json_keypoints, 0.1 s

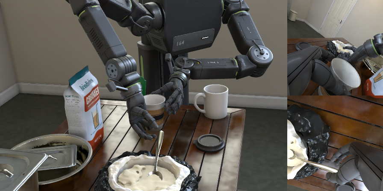R 497 -408 77, 89 27 -37, -34 -14 -93, 27, tips 13 19 104, 20 59 106, 5 59 105, -9 33 55, -18 33 50. L 358 -306 89, 5 -96 -29, -100 -6 0, 81, tips 13 10 103, 18 -89 104, 3 -90 105, -11 -90 102, -24 -88 86. Camera 1324 -854 597, -81 42 -40, 48 87 -6
{"right": {"points": [389.9, -440.3, 121.1, 504.8, -405.1, 98.5, 488.7, -411.7, 55.0], "thumb": [12.6, 19.4, 104.4], "index": [19.7, 58.8, 105.6], "middle": [5.2, 59.0, 105.4], "ring": [-8.6, 33.4, 55.3], "little": [-18.2, 33.1, 49.6]}, "left": {"points": [351.7, -191.8, 123.6, 307.9, -309.3, 89.0, 408.3, -303.6, 88.7], "thumb": [12.7, 10.4, 103.3], "index": [17.7, -89.1, 104.2], "middle": [3.3, -89.5, 105.2], "ring": [-10.5, -90.1, 102.1], "little": [-23.6, -87.9, 85.7]}}

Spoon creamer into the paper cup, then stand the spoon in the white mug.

{"right": {"points": [403.2, -436.9, 105.5, 519.5, -402.1, 90.6, 505.6, -406.1, 46.3], "thumb": [12.7, 19.8, 104.6], "index": [19.7, 58.9, 105.6], "middle": [5.2, 58.3, 104.9], "ring": [-8.6, 33.5, 55.1], "little": [-18.0, 33.1, 49.6]}, "left": {"points": [351.4, -199.9, 95.4, 307.8, -317.5, 60.7, 408.2, -311.6, 60.5]}}
